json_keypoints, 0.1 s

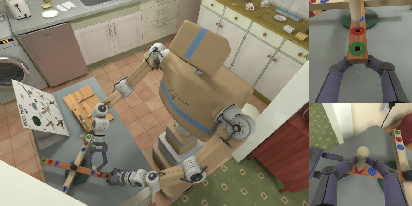R 598 -26 151, 52 59 -62, 76 -66 1, 10, tips 0 -11 145, 0 15 146. L 568 6 35, 57 -60 -56, -72 -69 0, 0, tips 0 6 146, 0 -5 147. Base. Camera 521 375 1100, -35 -49 -80, -82 57 1
{"right": {"points": [535.8, -97.0, 224.7, 586.9, -16.4, 150.5, 609.2, -35.8, 150.7], "thumb": [0.0, -11.3, 144.9], "index": [0.0, 15.0, 145.7]}, "left": {"points": [499.1, 78.3, 102.1, 560.7, -0.5, 35.1, 575.2, 13.3, 35.2], "thumb": [0.0, 5.6, 145.9], "index": [0.0, -5.2, 146.8]}, "base": [0.0, 0.0, 0.000]}

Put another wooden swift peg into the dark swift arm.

{"right": {"points": [533.9, -96.7, 220.7, 589.1, -19.4, 146.7, 604.2, -32.5, 147.0], "thumb": [0.0, 14.6, 129.7], "index": [0.0, -24.2, 120.4]}, "left": {"points": [499.1, 78.4, 102.1, 560.7, -0.4, 35.1, 575.1, 13.4, 35.2], "thumb": [0.0, -7.9, 139.5], "index": [0.0, 14.9, 135.8]}}
